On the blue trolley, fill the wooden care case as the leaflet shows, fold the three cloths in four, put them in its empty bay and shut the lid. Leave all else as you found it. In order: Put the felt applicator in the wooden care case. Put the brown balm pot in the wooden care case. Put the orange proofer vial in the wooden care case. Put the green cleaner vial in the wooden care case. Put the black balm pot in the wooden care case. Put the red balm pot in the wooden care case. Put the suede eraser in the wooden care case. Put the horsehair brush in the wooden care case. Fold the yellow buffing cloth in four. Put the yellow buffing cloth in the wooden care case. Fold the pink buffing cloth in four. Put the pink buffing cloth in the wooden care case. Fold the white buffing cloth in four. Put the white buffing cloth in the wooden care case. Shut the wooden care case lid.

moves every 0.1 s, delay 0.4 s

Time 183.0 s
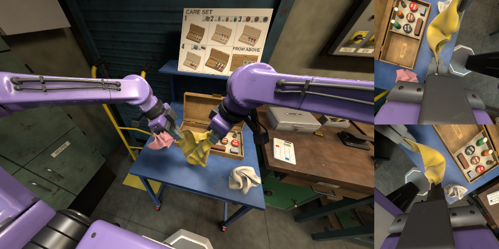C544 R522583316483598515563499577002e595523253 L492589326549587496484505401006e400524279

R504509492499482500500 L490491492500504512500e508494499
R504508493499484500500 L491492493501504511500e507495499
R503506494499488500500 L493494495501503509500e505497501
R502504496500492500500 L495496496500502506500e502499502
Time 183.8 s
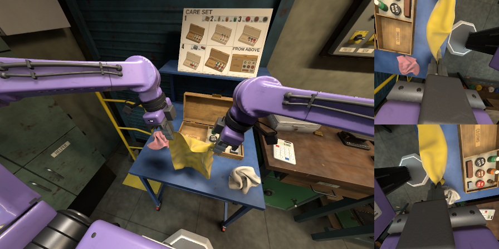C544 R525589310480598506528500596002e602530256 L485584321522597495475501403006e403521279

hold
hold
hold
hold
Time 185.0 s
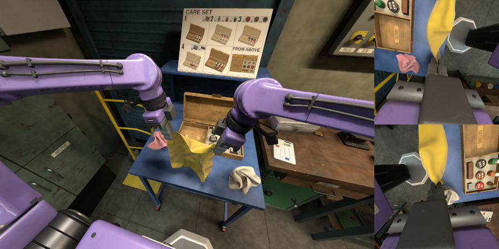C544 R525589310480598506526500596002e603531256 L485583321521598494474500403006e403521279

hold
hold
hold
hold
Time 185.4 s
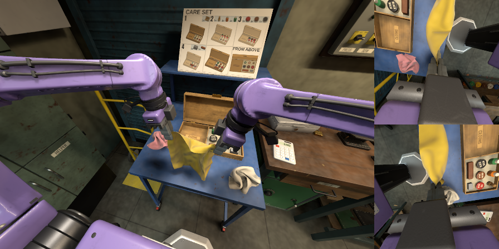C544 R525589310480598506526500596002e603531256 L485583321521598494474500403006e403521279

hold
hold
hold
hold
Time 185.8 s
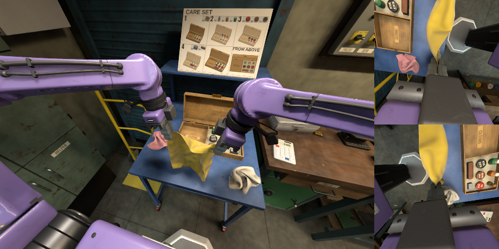C544 R525589310480598506526500596002e603531256 L485583321521598494474500403006e403521279

hold
hold
R500500498499499499500 L499500498500500502500e500501501
R500501496498499498500 L497500496500500503500e499502503
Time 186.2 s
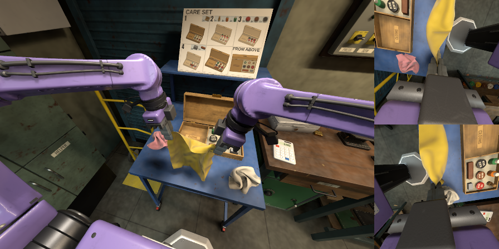C544 R525589310480598506526500596002e603531256 L485583321521598494474500403006e403521279

R500501492496499497500 L494501493499501505500e500502503
R500502488495500496500 L492501490497501507500e501501503
R500502483493500495500 L489502486496501510500e502501504
R500503480491499494500 L488502484496501512500e503501505
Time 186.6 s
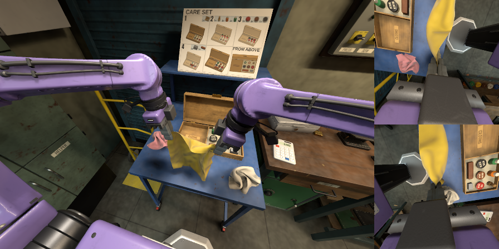C544 R525589310480598505526500597002e602530256 L485583321520598494474500403006e403521280

R500503479490499493500 L487503483496501513500e502501506
R500503479490499493500 L487503483496501512500e502502507
R499503479491499494500 L486504482495501512500e502503507
R499505479491499495500 L487504482495501511500e501504508
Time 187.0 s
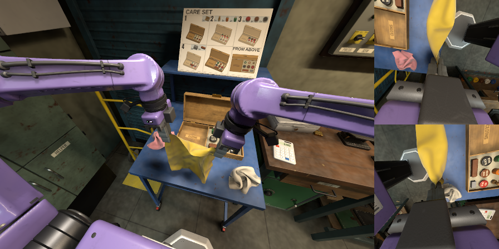C544 R525589306485599499526505596002e600529256 L482584317511599491474495404006e403522281

R498508480491499497500 L489507482494501509500e498508510
R498511480492500498500 L491510482494501506500e495511512
R497513481492500500500 L492513483493500504500e492515513
R497515481493500501500 L492515483493500503500e491517514
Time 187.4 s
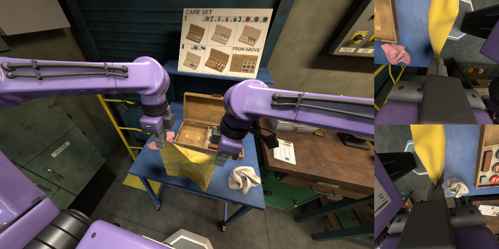C544 R525591299492599488525514596002e597527256 L477585311497599487474486404006e404523283

R496516483493500502500 L493516483494500502500e491519514
R497517484494500502500 L494517484494500502500e491520514
R498519488495500501500 L496519488495500501500e494517512
R499521492497500501500 L497521493e497513510
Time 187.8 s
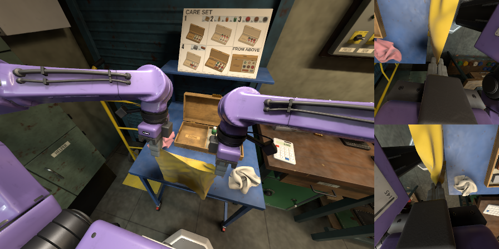C544 R524594292494598479525522594002e596527258 L474588306489597480475478406006e402527287

R499522496 L499523497498500500500e499510509
R499523498499500501500 L499523498e501508508
R500522499499500500500 L500522499499500500500e501509509
R500520500499500500500 L500519499
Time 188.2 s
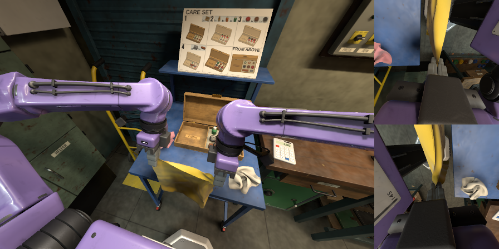C544 R523600287493596472525529592002e597530260 L472594301488596474475471407006e399533291

R500515500 L500515500499500500500
R500510500 L500510500
hold
L500502500
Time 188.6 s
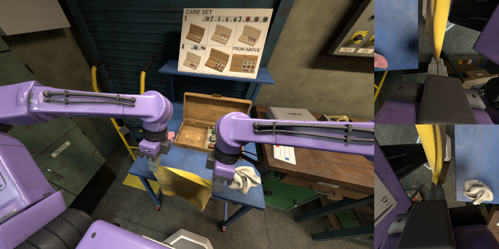C544 R523608286492595471525530592002e597533263 L472602300487595472475470408006e399536294

hold
hold
hold
hold
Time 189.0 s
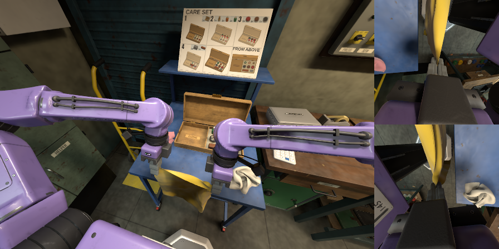C544 R523611286492595470525531592002e597534263 L472605300487595471475469408006e399537295

hold
hold
hold
R500503500 L500503500
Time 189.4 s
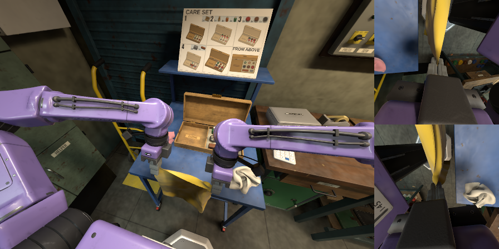C544 R523611286492595471525531592002e597534264 L472606300487595472475469408006e399537295

R500507500499500500500 L500507500
R500514500 L500514500499500501500
R500521500498500501500 L500521500498500501500
R500527499498500501500 L500528500
R500531499498500501500 L500532500498500500500
R500533499498500501500e500519514 L500534501498500500500
R500534499497500501500 L500535501498500500500
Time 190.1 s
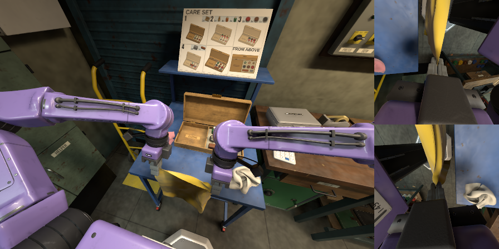C544 R523614286492595470525531592002e597535265 L472608300487595471475469408006e400538297

R500535500 L500535501498500501500e507516516
R500534500497500501500 L501535502497500501500
R501530503 L501531505
R502524505497500501500 L502527509497500500500
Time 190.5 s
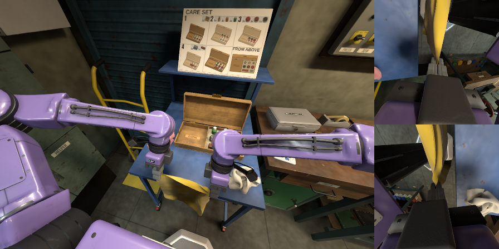C544 R523625286491594467524534591002e597541270 L472619300486594468476466409006e402541301

R503517509497500501500 L504520514497500501500
R503512513496500501500 L505516518497500501500
R504508515497500501500 L506512521497500501500
R504506516497500501500 L506511523497500501500
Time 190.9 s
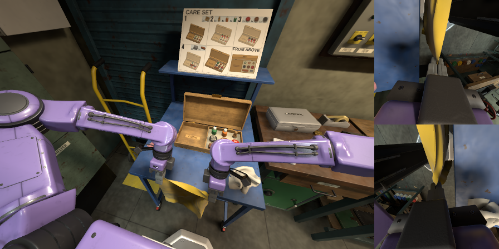C544 R523636286490593464524537590002e596547274 L472631301485593465476463410006e405546306

R505504517497500501500 L506508523497500501500
R505503518e498511505 L507507524
R506501520e499510504 L507504523499500500500
R506500521 L507502524
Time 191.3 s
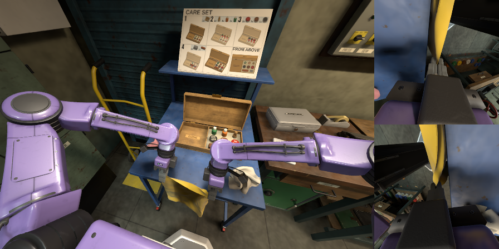C544 R524640291489591460523541588002e595551276 L474636307484591462476459412006e410549311

R506499523 L506500523
R506499523 L506499523e509506506
R506499523 L506499523e509506506
R506500523 L506499523
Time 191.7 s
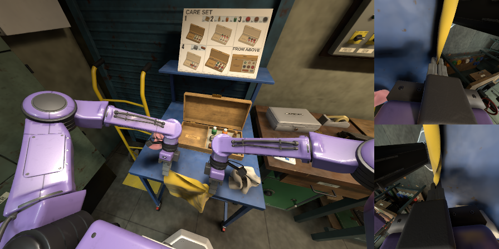C544 R526641297489590458523544587002e594554278 L476638315483590459477456413006e415550314

R506500523 L506499524
R506499522 L506499523
R506499522 L506499523
R506499522 L507499523500500500500
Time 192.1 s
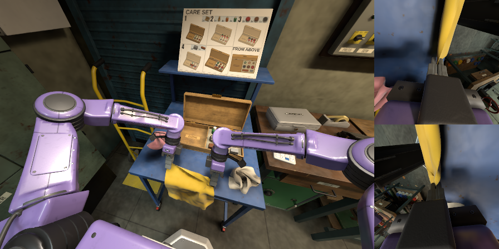C544 R528641305489590458523543587002e592556279 L478638323483590459477456413006e419552316

R506499523 L506500524
R506499523 L506499523
R506497523 L506497523
R506495522e492507505 L506494522
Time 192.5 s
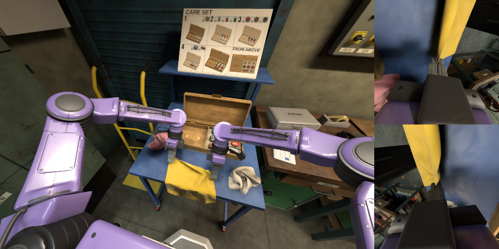C544 R530641312489590458523543587002e590557281 L480638331483590459477456413006e423553317

R506492522501500500500e493506504 L506491521501500499500
R506491521502500499500 L506489520502500499500
R506490521 L505487519503500499500
R506489521502500499500 L505486519
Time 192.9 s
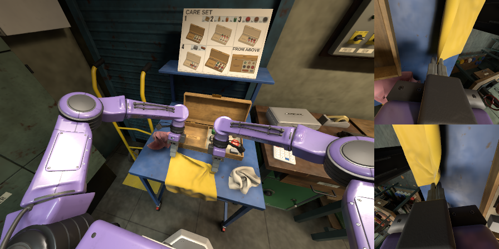C544 R532640320489590458523543587002e587559283 L482637339483590459477456413006e428554319

R506488521502500500500 L505486518502500500500
R506489521502500500500 L505486519502500500500
R506489521502500499500 L505486519502500500500
R505489521502500499500 L505486519502500499500
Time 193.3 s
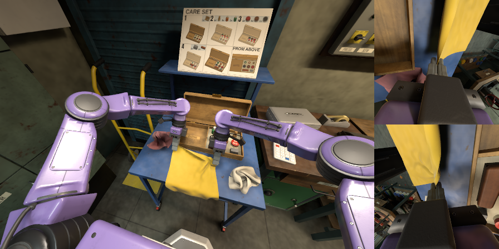C544 R534636327489591459524542588002e584559284 L484633346484591461476458412006e431553319

R505489520502500499500 L505487517502500499500e508501501
R505491517502500500500 L504489515502500499500e507501501
R504493513502500500500 L503492511502500500500e505502501
R502496509 L502494508
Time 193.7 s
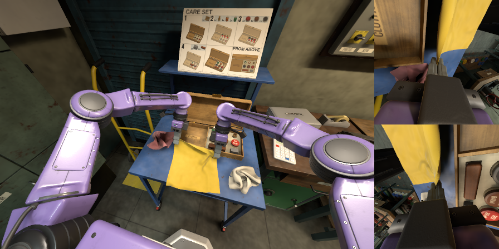C544 R536633335490592461524540589002e580560285 L486628352484592463476460411006e435552319

R501497505
L500498502
hold
hold
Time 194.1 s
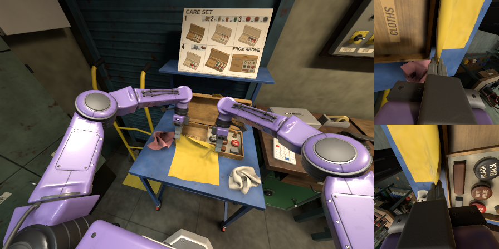C544 R538630340490593464524538589002e577560286 L487625357485592465476462411006e438553320

hold
R500500499 L500500498501499499500
R500500498501500499500 L500500496502499499500
R500500496503499499500 L499499491505499498500
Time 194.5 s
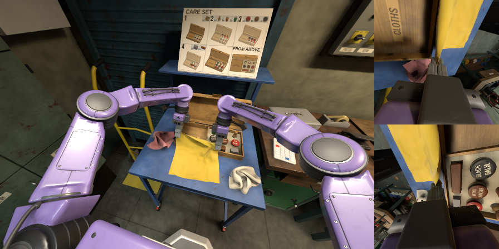C544 R538629341490593464524537590002e577560286 L487624358485593465476463411006e438553320

R499500495505498499500 L498499487507498497500
R499500493506498499500 L497499483509497496500
R499500492506498499500 L497498480511497495500
R499501492507498498500 L497499478512497494500
R499501491507497498500 L497499478512497494500
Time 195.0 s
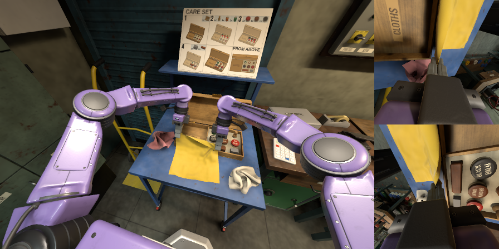C544 R538629340491593466524536590002e579559285 L487624356487594468476466409006e433551318

R499503490507497498500e515492492 L497502478511497495500
R499504489506497499500 L497504478511497496500
R499506487506498499500 L498506477511498497500e476497489
R499507487506498499500 L498508477511498497500
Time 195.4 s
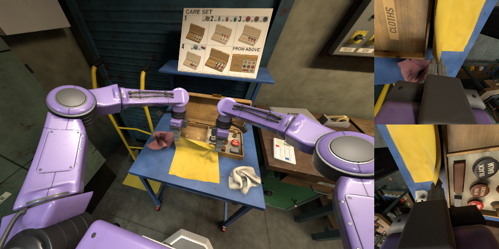C544 R537630338494596473522528593002e583555283 L486624350493598481478480405006e422546314

R498507486506498499500 L498509477511498497500
R498507486505498499500 L497510478511498498500
R498508486505498499500 L497511479510498498500
R499509486505499499500 L497512480509499498500
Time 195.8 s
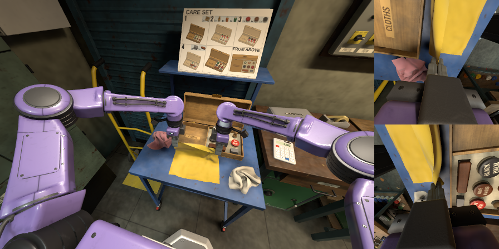C544 R537632334496598480519521596002e587553280 L485626342498600494480493402006e414545310

R498510487504499499500 L497514482508500498500
R498511488504500500500 L497515483508500499500
R498512489504500500500 L497516483508500499500
R498512489504500500500 L498515484507500499500e497503500
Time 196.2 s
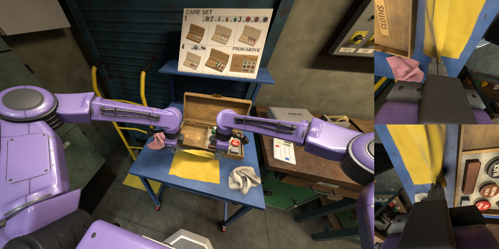C544 R536634330498599486517514597002e591551278 L484629335501600506483506402006e409544307

R498512489 L498515485506500499500
R499511490502500499500 L498516487506500499500
R499511491502500499500 L498517488505500499500
R499511493 L498517490504500499500
